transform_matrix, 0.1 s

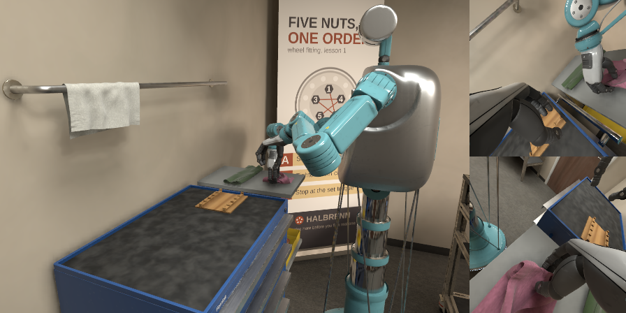R 423 -1 990, 1 -34 -94, -4 94 -34, 26, tips 15 26 124, 21 68 126, 4 68 126. L 385 192 1112, 17 -3 -98, -97 16 -17, 36, tips 15 -21 124, 21 -72 125, 4 -73 125. Base. Camera -36 1286 1439, 45 -86 -24, -89 -46 -1
right matrix: -0.999 -0.044 0.013 0.423 -0.046 0.939 -0.340 -0.001 0.003 -0.340 -0.940 0.990; gripper: 0.026; thumb: 0.015 0.026 0.124; index: 0.021 0.068 0.126; middle: 0.004 0.068 0.126
left matrix: -0.159 -0.972 0.171 0.385 -0.987 0.156 -0.031 0.192 0.003 -0.174 -0.985 1.112; gripper: 0.036; thumb: 0.015 -0.021 0.124; index: 0.021 -0.072 0.125; middle: 0.004 -0.073 0.125
base: 0.000 0.000 0.000

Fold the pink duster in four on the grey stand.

right matrix: -0.999 -0.042 0.016 0.423 -0.045 0.941 -0.336 0.002 -0.001 -0.336 -0.942 0.991; thumb: 0.015 0.026 0.125; index: 0.021 0.068 0.125; middle: 0.004 0.067 0.126
